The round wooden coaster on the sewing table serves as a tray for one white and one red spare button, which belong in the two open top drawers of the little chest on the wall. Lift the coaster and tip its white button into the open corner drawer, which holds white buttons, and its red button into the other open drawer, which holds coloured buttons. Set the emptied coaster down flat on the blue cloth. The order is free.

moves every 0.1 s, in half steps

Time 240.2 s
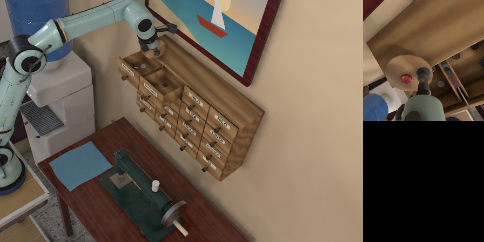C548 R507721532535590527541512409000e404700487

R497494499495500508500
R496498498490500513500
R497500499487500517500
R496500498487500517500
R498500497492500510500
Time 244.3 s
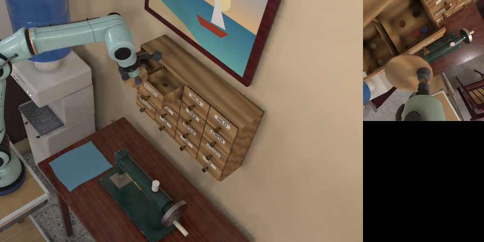C548 R490719487527594522543508410000e387691467

R417560480479490520500
R425572489479486520500
R435580498481484519500
R443586502481484519500
R449590508484484519500
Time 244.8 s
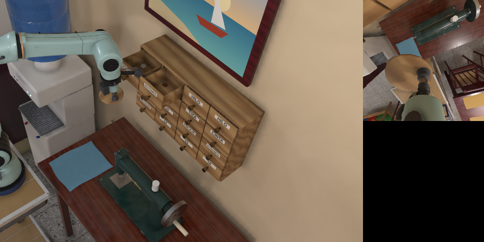C548 R471741486508600506554501416000e376689464

R453592512485482518500
R459594513490482511500
R462594514496484505500
R461594517498484501500
R462594519500482500500
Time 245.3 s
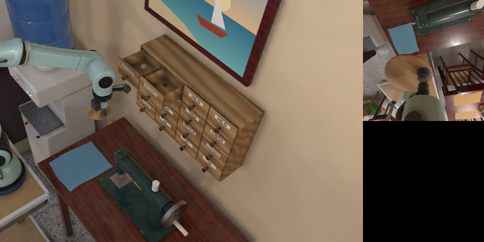C548 R461765490500600500566500425000e375689465

R465594519500482500500
R466596521500484500500
R467596523500484500500
R470596523500482500500
R471596525502482499500
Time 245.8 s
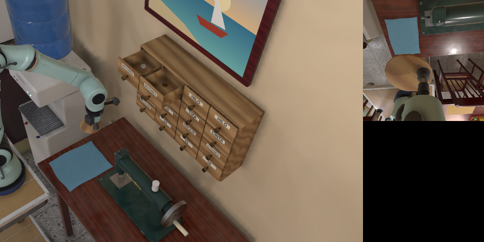C548 R452796497500600500579500439000e380690469

R472594527502484499500
R475594527500484500500
R476596529500482500500
R476596529502482499500
R477594531502484499500
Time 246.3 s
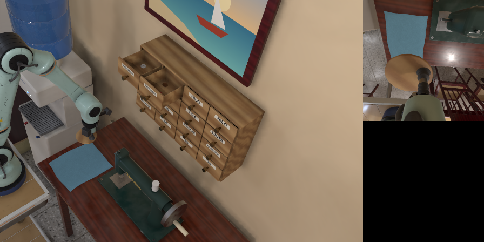C548 R445823505500600500588500453000e394695482

R479596531500486500500
R479596531500488500500
R480596529502490499500
R482596528502494499500
R483598527500496500500
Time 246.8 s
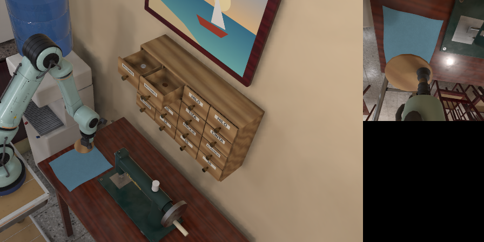C548 R440851513500600500592500461000e410710503

R485598526
R485598521
R487598517
R491598515
R493592511
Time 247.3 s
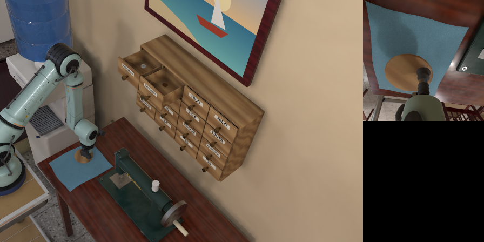C548 R437876519499600500592500461000e420734525

R494574506
R497554502
R497532499
R499516498502500499530
R500506500
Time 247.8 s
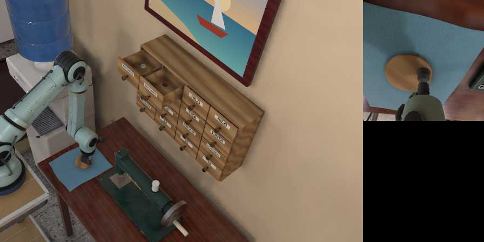C548 R436890519500600500592500461000e424748532

hold
hold
hold
hold
hold
